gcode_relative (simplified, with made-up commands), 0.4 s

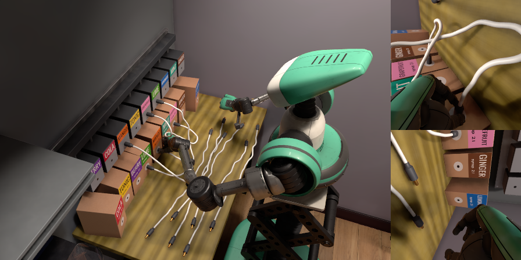R 394 -405 112, 2 -74 -67, 100 3 0, 15, tips 15 26 124, 15 69 125, 7 43 74, -10 41 66, -21 39 59. L 614 -44 58, 74 14 -66, 0 98 20, 3, tips 15 -35 125, 16 -61 126, 6 -45 63, -10 -43 56, -22 -41 51. Base. Camera 43 982 1264, 27 -68 -68, -93 -37 0

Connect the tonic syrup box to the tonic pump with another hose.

T1 G91 G1 X0.0 Y0.0 Z0.0 A0.0 B0.0 C0.0 S15.1
T2 G91 G1 X16.0 Y4.2 Z-0.3 A-7.3 B0.2 C-0.3 S0.0
T2 M100 (thumb) 2.0 -12.2 -12.0
T2 M100 (index) 2.6 12.2 -12.1
T2 M100 (ring) 0.1 0.1 -1.2
T2 M100 (little) -1.0 -0.9 -0.9
M100 (base) -0.5 0.0 0.0
